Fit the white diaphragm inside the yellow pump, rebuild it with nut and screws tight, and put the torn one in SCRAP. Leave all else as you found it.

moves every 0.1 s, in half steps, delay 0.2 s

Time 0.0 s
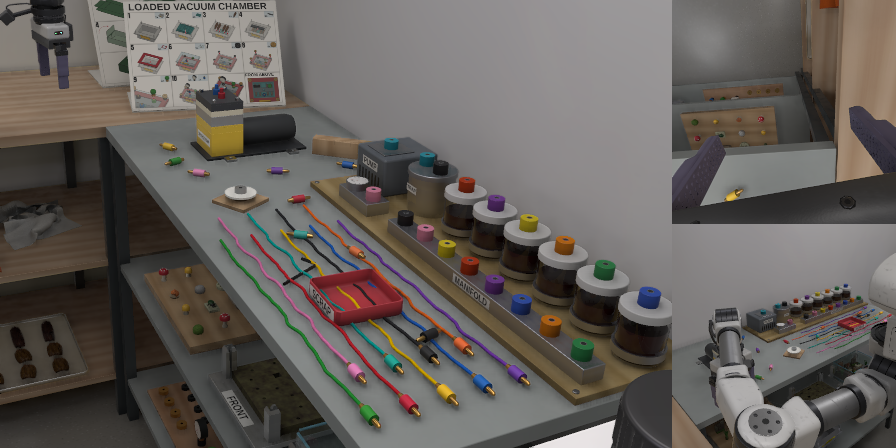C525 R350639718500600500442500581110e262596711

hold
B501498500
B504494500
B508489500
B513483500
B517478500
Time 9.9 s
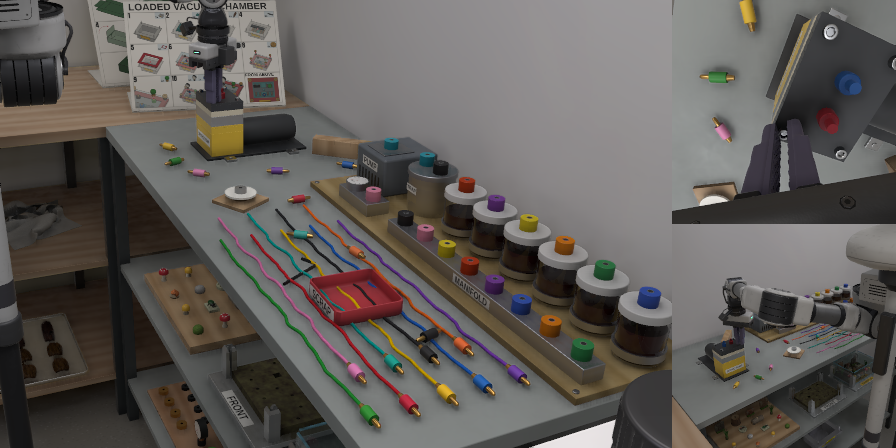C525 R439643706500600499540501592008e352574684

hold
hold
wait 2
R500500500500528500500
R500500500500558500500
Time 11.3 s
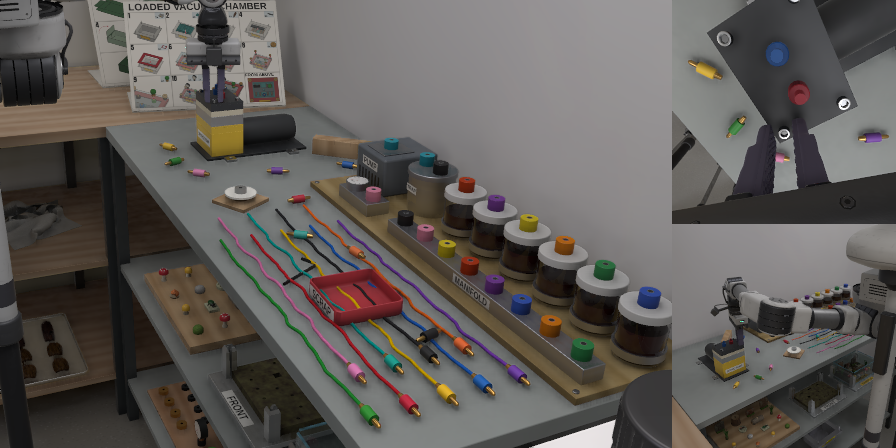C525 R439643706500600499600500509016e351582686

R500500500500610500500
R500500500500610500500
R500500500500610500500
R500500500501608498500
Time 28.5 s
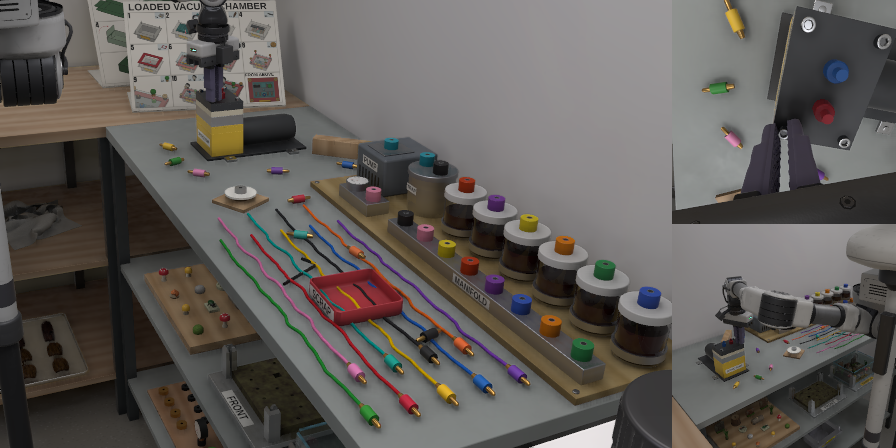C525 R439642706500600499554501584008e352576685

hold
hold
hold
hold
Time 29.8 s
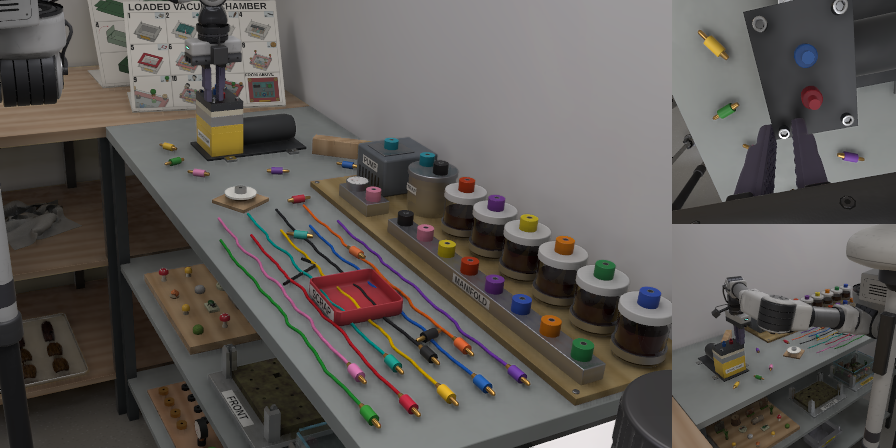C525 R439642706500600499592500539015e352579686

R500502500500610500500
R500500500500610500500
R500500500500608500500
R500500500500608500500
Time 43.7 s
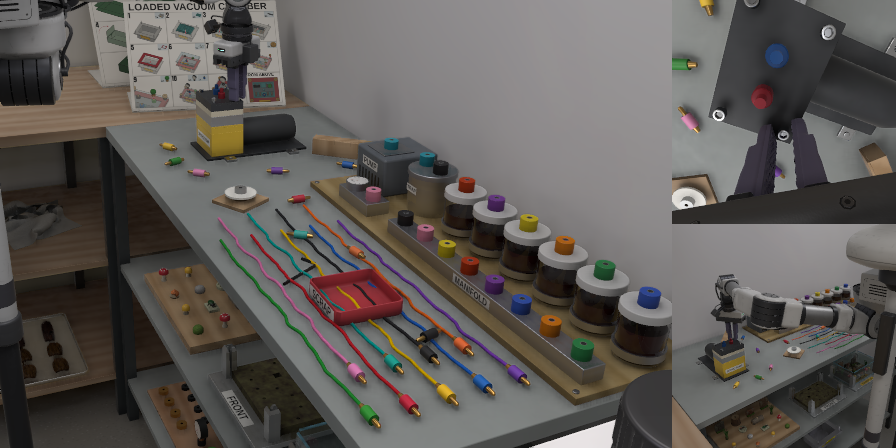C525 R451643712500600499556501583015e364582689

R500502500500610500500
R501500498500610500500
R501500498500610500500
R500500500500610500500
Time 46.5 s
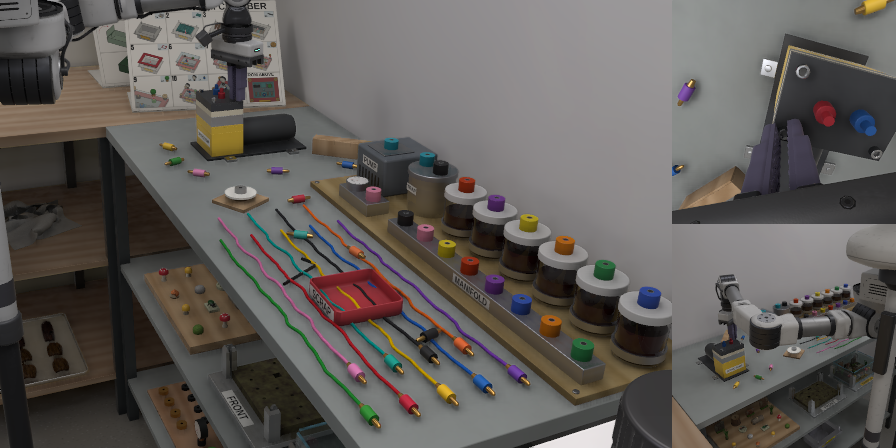C525 R451643712500600499414501551008e364597692

R499500502500390500500
R499500502498388499500
R499500502498388499500
R500500500500390500500
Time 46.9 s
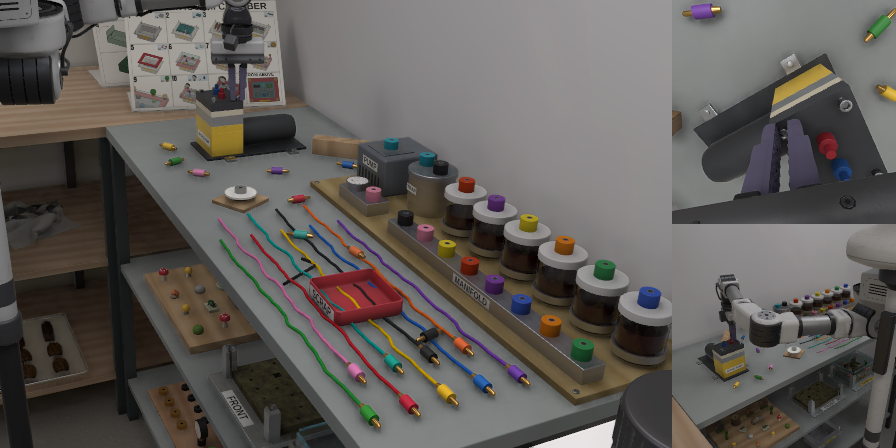C525 R451643712500600500404500472008e364595691

R500500500500390500500
R499500502500388500500
R499500502500388500500
R499500502500390500500
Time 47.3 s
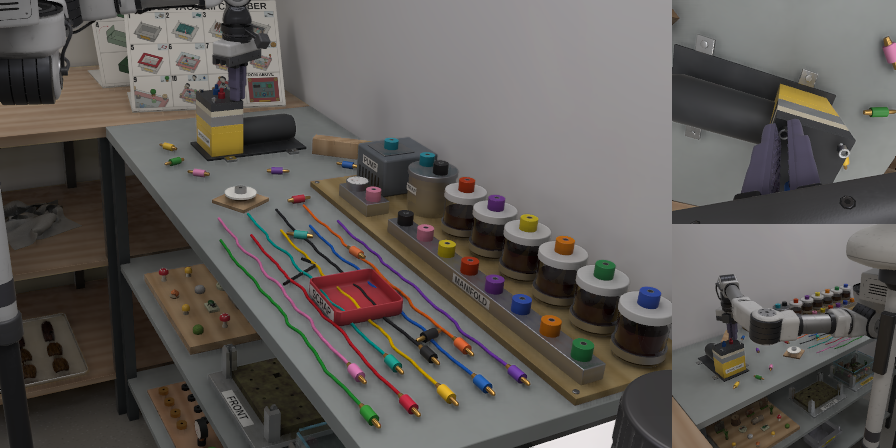C525 R451643712500600500456500410008e364593691

R500500500498390499500e498498499
R500500500498388499500
R500500500498388499500
R500500500500390500500
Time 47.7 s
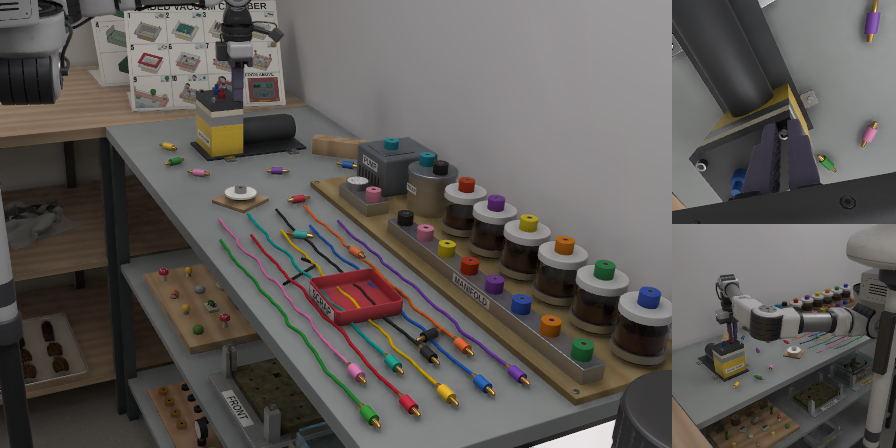C525 R451643712500600500537500407008e364591691

R500500500500390500500
R500500500498388499500
R499500502498388499500
R499500502500390500500
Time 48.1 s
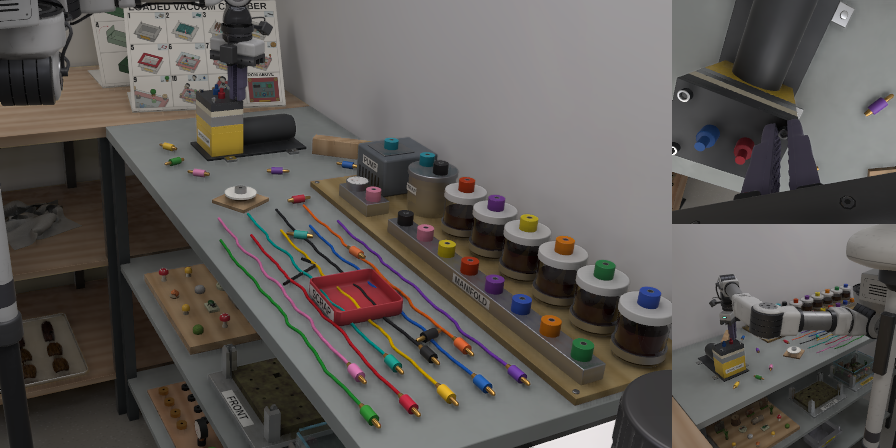C525 R451643712500600500594500465008e364588691

R500500500500390500500
R500500500500388500500
R500500500500388500500
R499500502500394500510e499488497
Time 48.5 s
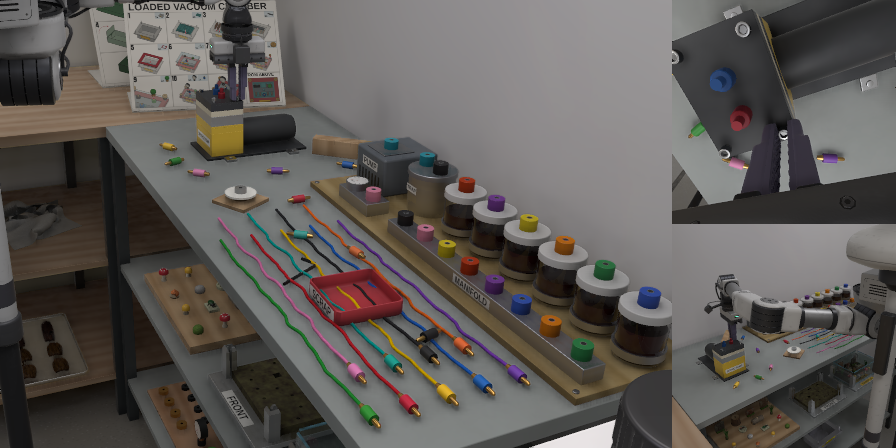C525 R451643712500600499589500546008e364585690

R499500502500416500507
R499500502500442500500
R500500500500470500500
hold
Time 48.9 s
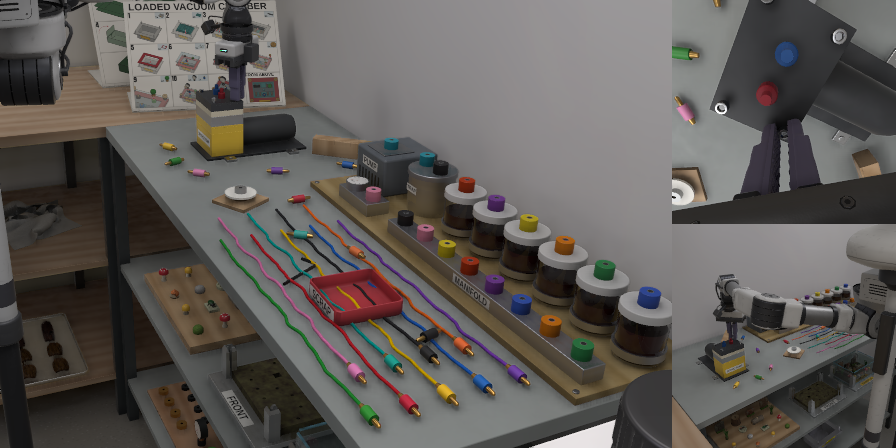C525 R451643712500600499533501594015e364582689

hold
hold
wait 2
R500500500500528500500
R500500500500558500500
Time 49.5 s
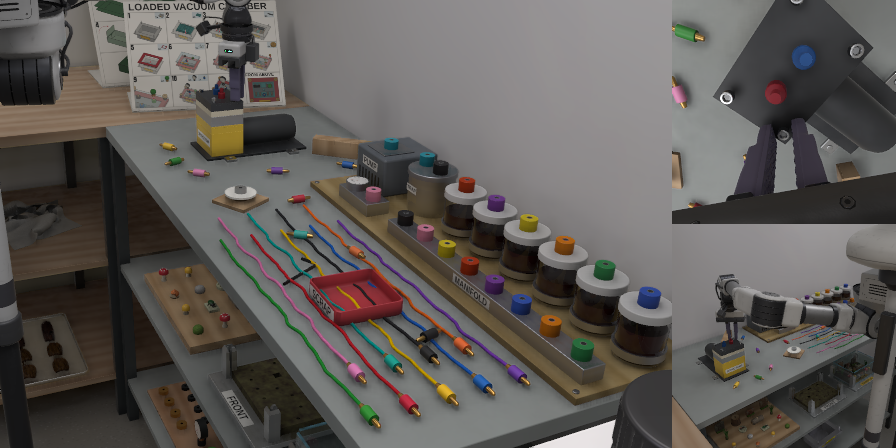C525 R451643712500600499521501598015e364581689

R500500500500584500500
R500500500500600500500
R500500500500608500500
R500500500500610500500
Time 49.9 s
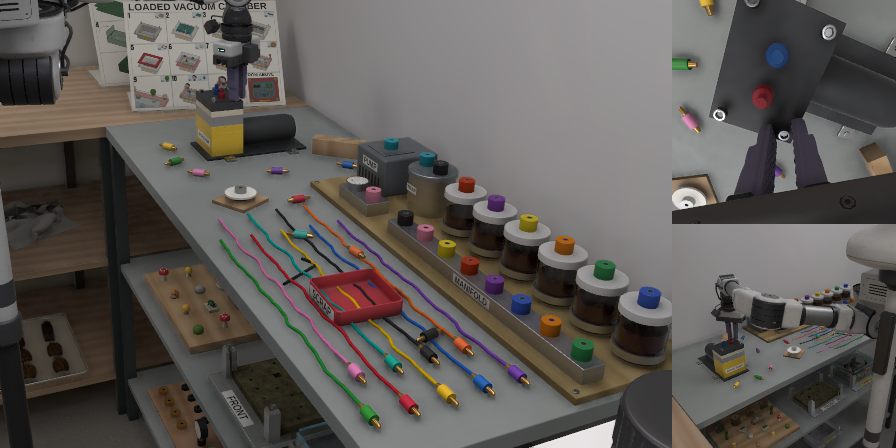C525 R450643712500600499556501583015e364582689

R502500501500610500500e500524504
R502500501500610500500
R500500500500610500500
R500500500500610500500
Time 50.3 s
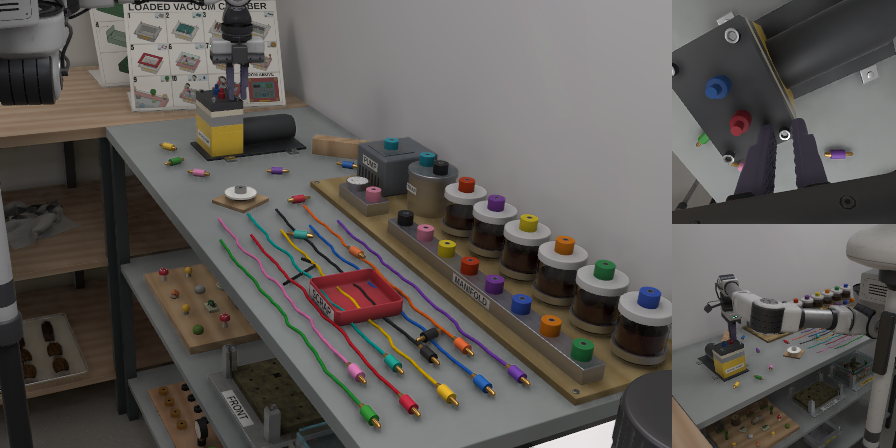C525 R451643712500600499600500506015e364588690

R498500499500610500500
R500500500500610500500
R500500500501608498500
R500500500501608498500
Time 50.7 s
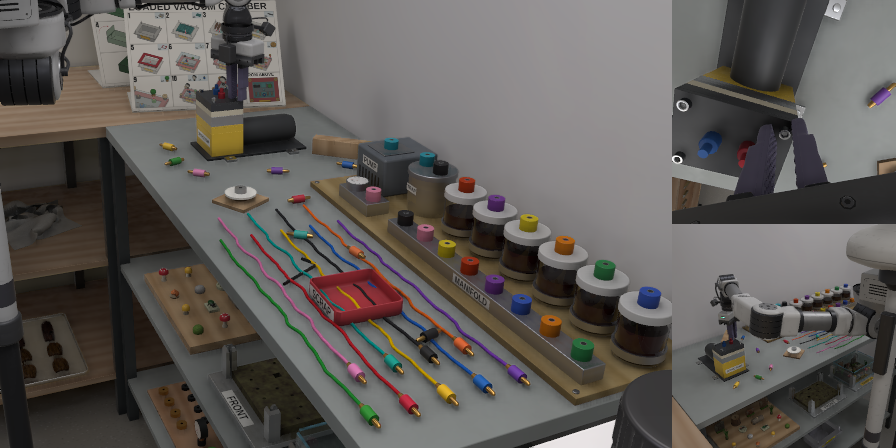C525 R451643712500600499579499438015e364589691

R500500500500610500500
R500500500500610500500
R500500500500610500500e499516502
R500500500502610501500
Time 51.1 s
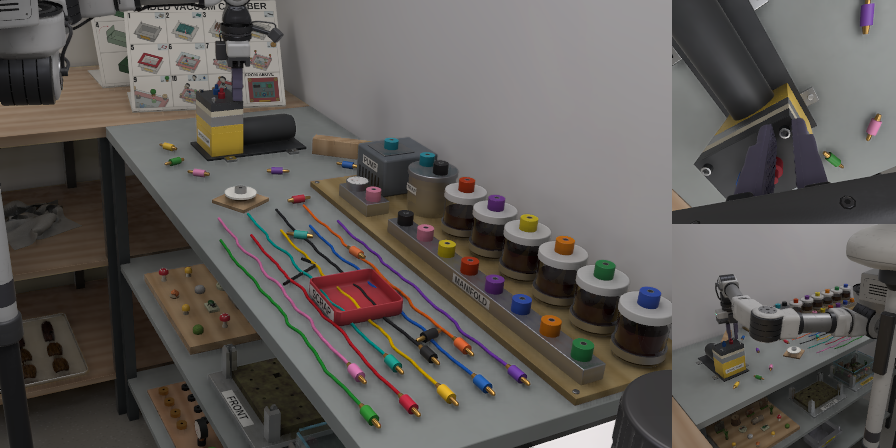C525 R451643712500600499498499400015e364592691

R501502498502610501500
R500502500500610500500
R500500500500610500500
R500498500500610500500
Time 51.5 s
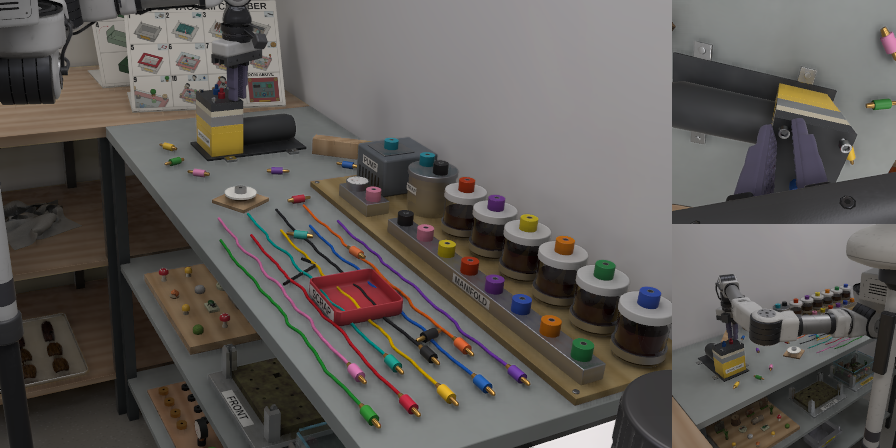C525 R451643712500600500425500433015e364594691

R500500500500610500500
R500500500500610500500e502512501
R500500500500610500500
R500500500500604500484
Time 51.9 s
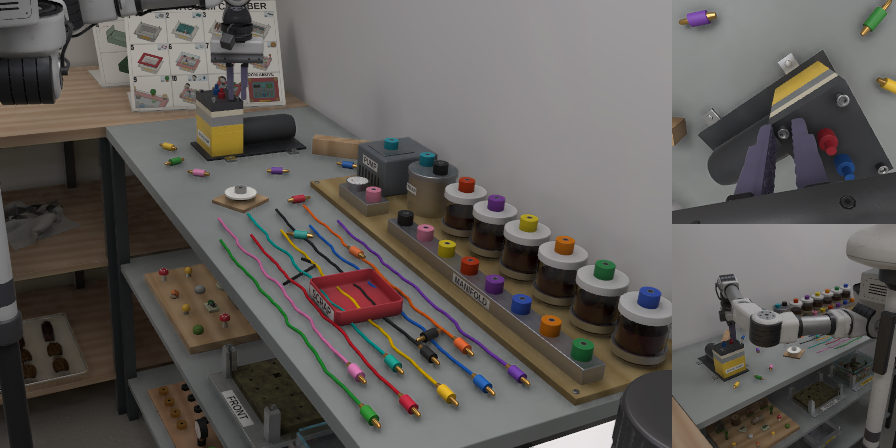C525 R451643712500600499400500510015e364596692

R500500500502578501500
R500500500502544501500
R500500500500508500500
R500500500500476500500
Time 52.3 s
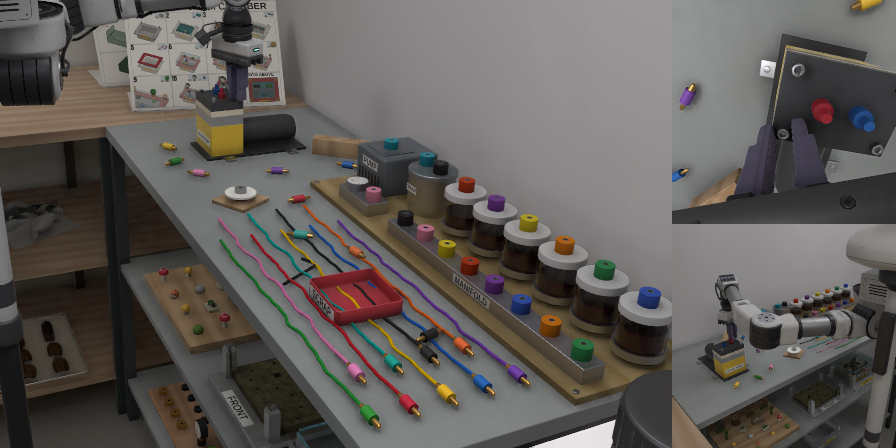C525 R451643712500600499425501566015e364597692

R500500500500436500500
R500500500500404500500
R500500500500390500500
R500500500498388499500
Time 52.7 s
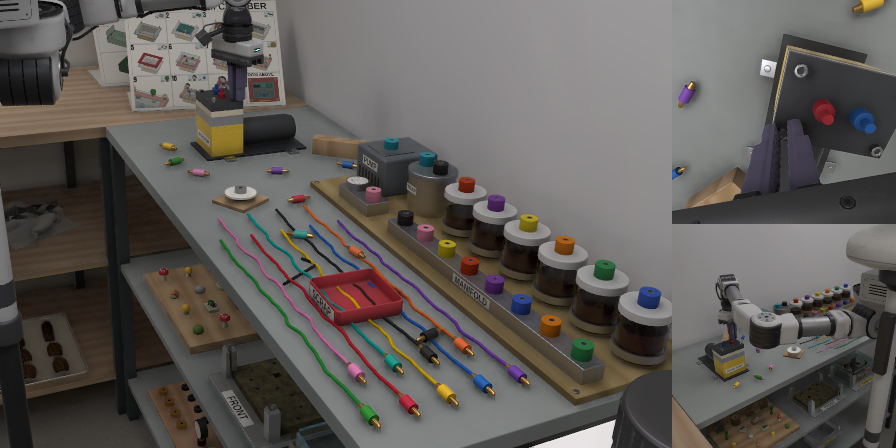C525 R451643712500600500415500553008e365596692

R500500500498390499500e500500500
R500500500500390500500
R500500500500388500500
R500500500500388500500
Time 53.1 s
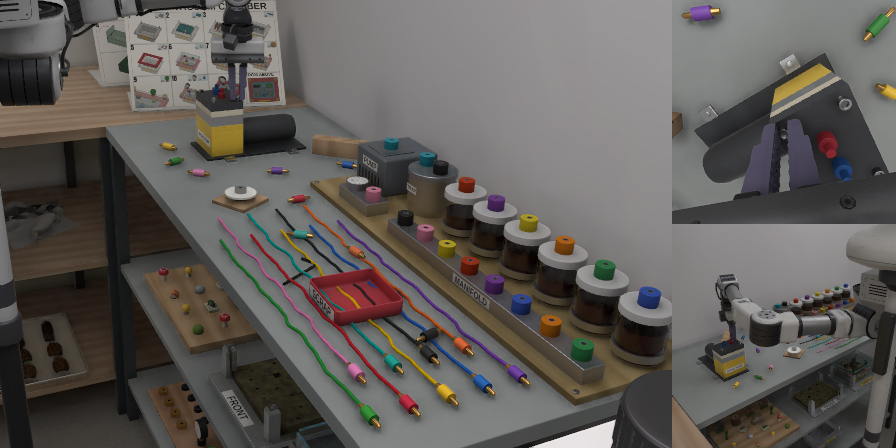C525 R451643712500600499404500473008e364595691

R499500502500388500500
R499500502500388500500
R500500500500388500500
R500500500500390500500
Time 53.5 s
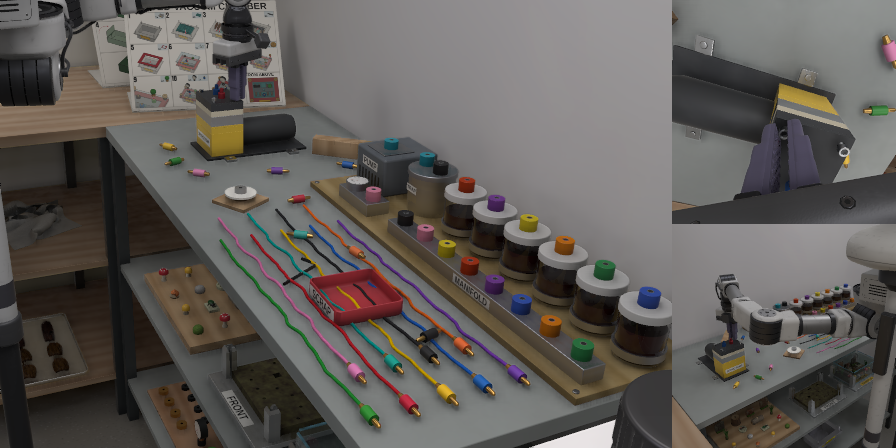C525 R451643712500600499455499411008e364593691

R500500500500390500500
R500500500500388500500e498496499
R499500502500388500500
R500500500500388500500
